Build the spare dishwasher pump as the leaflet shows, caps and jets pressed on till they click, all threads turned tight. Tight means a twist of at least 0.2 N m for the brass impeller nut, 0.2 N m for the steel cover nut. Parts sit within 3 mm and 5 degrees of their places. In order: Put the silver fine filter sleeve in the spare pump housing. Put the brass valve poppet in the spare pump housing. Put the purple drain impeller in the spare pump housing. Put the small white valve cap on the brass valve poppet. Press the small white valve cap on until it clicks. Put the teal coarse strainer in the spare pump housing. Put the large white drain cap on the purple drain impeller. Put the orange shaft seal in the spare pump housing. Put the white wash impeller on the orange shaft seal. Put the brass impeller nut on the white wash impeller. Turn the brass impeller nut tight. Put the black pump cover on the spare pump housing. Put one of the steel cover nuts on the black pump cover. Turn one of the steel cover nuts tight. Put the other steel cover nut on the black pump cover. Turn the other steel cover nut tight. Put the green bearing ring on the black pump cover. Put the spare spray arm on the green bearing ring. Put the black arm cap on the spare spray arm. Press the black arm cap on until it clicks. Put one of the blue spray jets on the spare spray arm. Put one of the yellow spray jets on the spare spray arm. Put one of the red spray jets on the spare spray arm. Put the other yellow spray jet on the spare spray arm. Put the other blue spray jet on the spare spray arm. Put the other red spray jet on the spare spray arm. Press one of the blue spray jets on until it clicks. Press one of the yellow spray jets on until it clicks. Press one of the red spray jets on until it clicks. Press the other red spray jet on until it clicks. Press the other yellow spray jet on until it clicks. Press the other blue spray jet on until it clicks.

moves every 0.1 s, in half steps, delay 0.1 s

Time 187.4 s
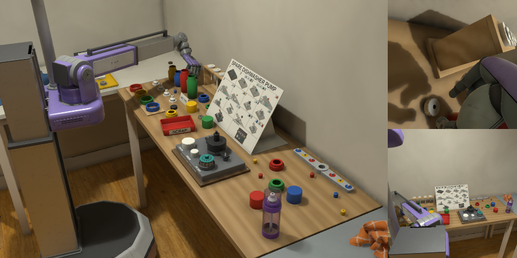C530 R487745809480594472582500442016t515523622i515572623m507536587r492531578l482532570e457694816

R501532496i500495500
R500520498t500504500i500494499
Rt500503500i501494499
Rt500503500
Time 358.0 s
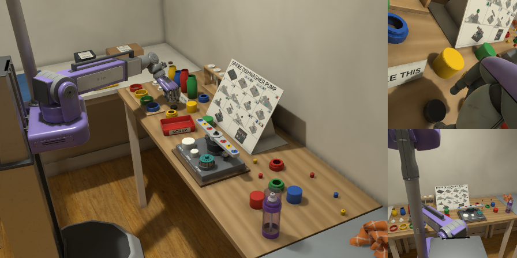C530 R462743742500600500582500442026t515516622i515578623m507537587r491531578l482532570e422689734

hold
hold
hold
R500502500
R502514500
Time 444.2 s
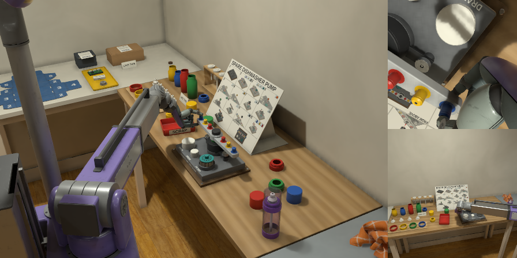C530 R495724655594517529483598495010t515526621i515568623m507534582r492530574l483531565e448686620

Rt507546473i510451474m500499496r500499496l501499496
Rm500499496r500499496l501499496
Ri510449473m500499496r500499496l501500496
Rm500499496r500499496
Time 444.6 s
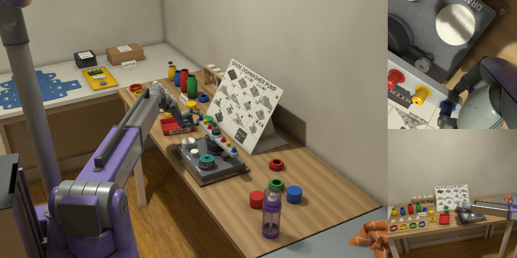C530 R495724655594517529483598495009t514527621i515569623m507533576r492529568l484531559e448686620

Rm500499496r500499496
Rt505534484i507462485
Rt501511497i501488498m500500501r500500501
R500500498t500500499i500501500m500501503l500500501
Rt500500499
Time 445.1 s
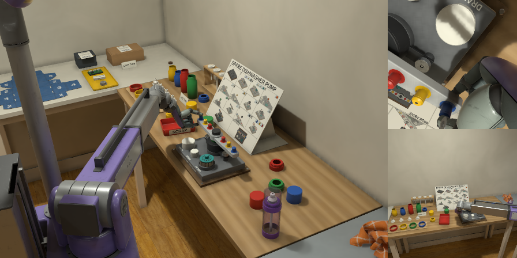C530 R495725655594517529483598495011t514525622i515570623m507532575r492528568l484531558e448686620

Ri500501500
Rt501500500i501500500
Rt500498500i500502500
Rt500492500i500508500m500501503r500501503l500500502
Rt501490501i500511500m500500505r499502505l500499505
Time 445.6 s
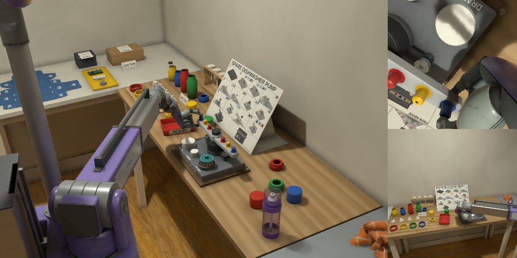C530 R495725655594517529483598495017t514522621i515574623m507533577r492529569l484531559e448686620

Rt501493501i500508500m500501506r499502506l499501508
Rt501498501i500503500m499502507r500501503l499500504
Rt500501500i500499500r500501503l499502505
R505498485i500498500m499502503r500501503l499502504
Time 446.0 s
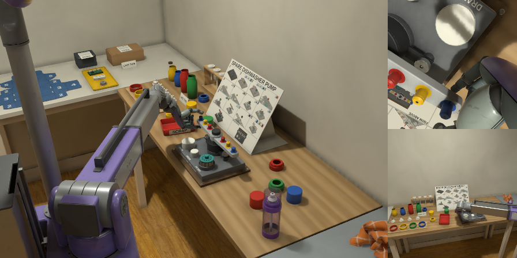C530 R495725655594517529483598495028t515515622i515582623m506535585r492530575l482531566e448686620

R515496466t499500500i500499500m500501502l500502505
R522496454t500503500i500496500m500501501
R522496454i500494500l500500502
R516498464
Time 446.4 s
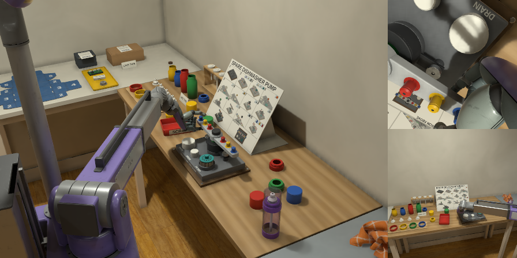C530 R498724648594517529483598495024t515518622i515578623m506536587r492531578l482532570e451686613

Ri500495500
Rt500501500i500496500
R500498498t500501500i500496500
Rt500502500i500496500
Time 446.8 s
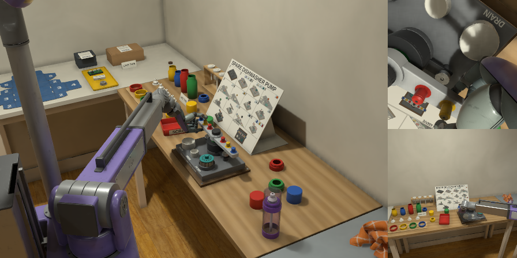C530 R499724646594517529483598495020t515519622i516573623m506536587r492531578l482532570e451686611

Rt500504500i500496500
Rt500504500i500496500
Rt500505500i499500500
Rt500507499i500492499m500500499r500500499l501500500
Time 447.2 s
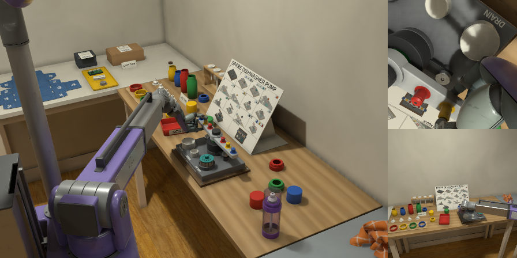C530 R499724645594517529483598495017t515521622i515571623m506536587r492531578l482532570e451686611

Rt502523493i504474494m500499496r500499496l501499497
Rt505539482i508457482m500498496l501499496
Rt507548473i510451474m500498496r500499496l502499496
Rm501498496r500499496l502500496
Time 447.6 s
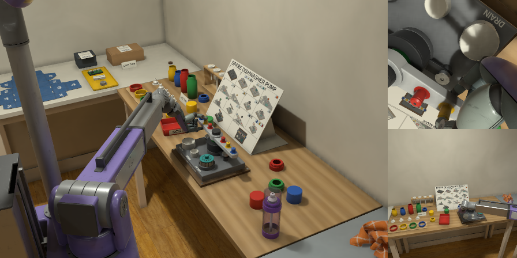C530 R499725645594517529483599495012t516523622i516565623m506535583r492531575l483531567e451686611

Rt506549471i510452473m501498496r500499496l502500496
Rt507548472m500499496r500499496l501499496
Rt506544475i510451474m500499497l501500497
Rt503523492i504473493m500500499r500500499l500500499
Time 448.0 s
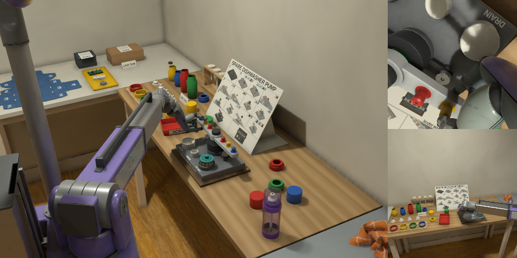C530 R499724645594517529483598495010t515526621i515568623m507533578r492529571l484530562e451686611

Rt500499500i500499500m500500502r500501502l500501502
Ri500501500
Rt500500499
Ri500501500l500500501
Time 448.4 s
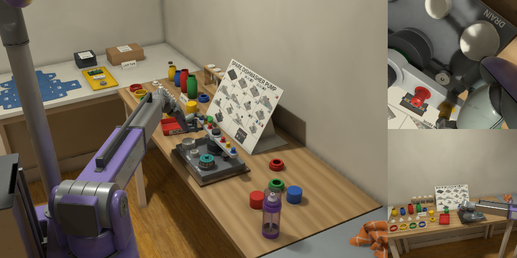C530 R499724645594517529483598495014t515523622i515570623m507533580r492530573l483531563e451686611

Rt500500499
Rt500496500i500505500m500501501l500500501
Rt500491500i500510500m500501503r500500502l499500502
Rt500492501i500511500r499501503
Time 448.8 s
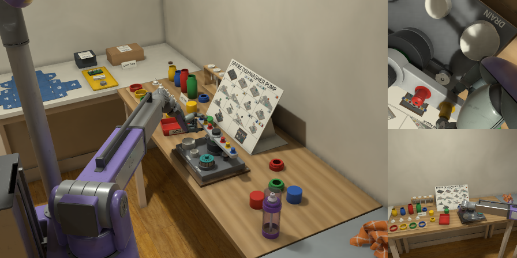C530 R499724645594517529483598495020t515519621i515575623m507534581r492530574l483531564e451686611

Rt500496501i500506500m500501503l499500502
Rt500500501i500501500m499501503r500501503l500501505
Ri500498500r500500502l500501505
R504500491i500498500m500501503
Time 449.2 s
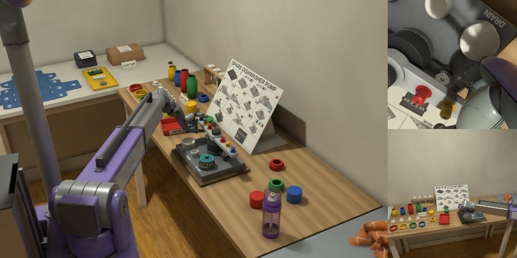C530 R499724645594517529483598495027t515515622i515581623m506535585r491531578l482532569e451686611

R512500474m500501502
R521498457t500502500
R524498452t501503500i500497500
R521498459
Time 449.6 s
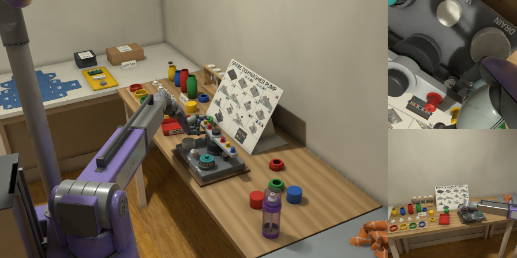C530 R503725639594517529483598495025t515517622i515579623m506536587r491531578l482532570e454686604

Rt500503500i500497500
R502498492i500496500
Ri500494500
R500498498t500503500i500493500
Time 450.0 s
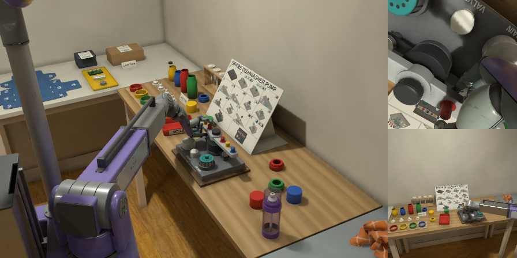C530 R504725636594517529483598495020t515519622i515574623m506536587r491531578l482532570e455686602

Rt500505500i500493500
Ri500493499
Rt501510497i501489498m500500499r500500499
Rt503527491i504473493m500499497r500499496l501500498
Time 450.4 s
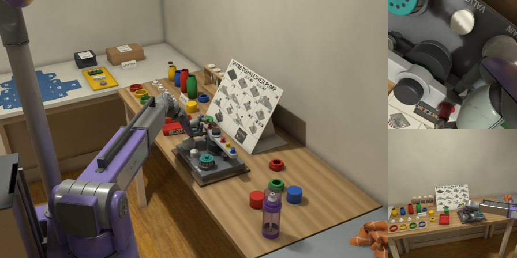C530 R504725636594517529483598495016t515521623i515568623m506536587r491531578l482532570e455686602

Rt505543479i508458482m500498496l501499496
Rt507549472i510451473m500498496r500499496l502499496
Rm500498496r500499496l502499496
Rt507548472i510451473m500498496r500499496l501500496
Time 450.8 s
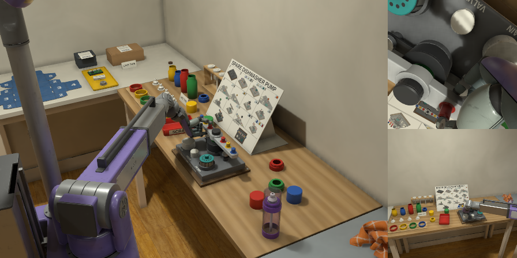C530 R504725636594517529484599495011t515524622i515567622m506534582r491530574l483531565e455686602

Rm500499496r500499496l501499496
Rt508546473i511449472m501499496r500499496l501499496
Rm501499496r500499496l501500497
Rt503526490i504471491m500499499r500500499l500500499
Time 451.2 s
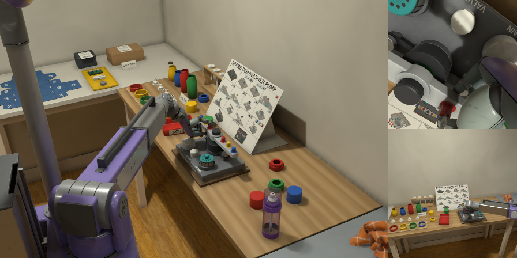C530 R504725636594517529484599495010t514525621i515568623m507533577r492529570l484530560e455686602

Rt500501500i501500500m499500502r500501502l500500502
Rt500500499i501501500
Rt500501499i500502500
Rt500501500l500501501
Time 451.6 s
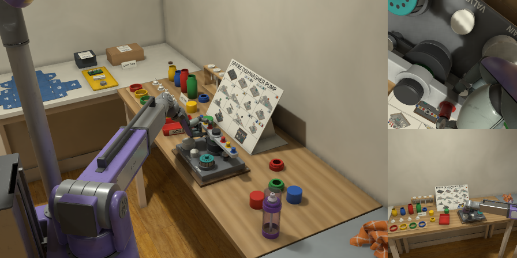C530 R504725636594517529483599495013t514523621i516570623m506533579r492530572l484530561e455686602

Rt500499500i499500500
Rt500496500i500504500m500501501l500501501
Rt500491499i500509500m500501503r500500503l499501504
Rt501492500i500510500m500503505r500501503l499501505
